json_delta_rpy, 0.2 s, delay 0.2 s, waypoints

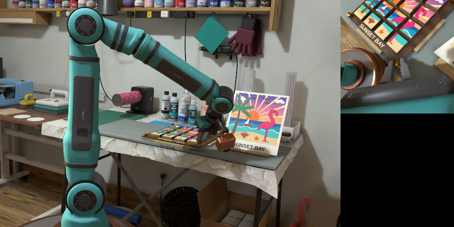R 523 -101 66, 10 55 -83, 98 -17 0, 17. Camera -438 -1140 440, 60 78 -19, 80 -60 5

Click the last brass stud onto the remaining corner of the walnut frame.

{"arm": {"position": {"x": 2.0, "y": 12.2, "z": -5.5}, "rotation": {"roll": 0.1, "pitch": -0.1, "yaw": 0.4}, "grip": 0.07}}
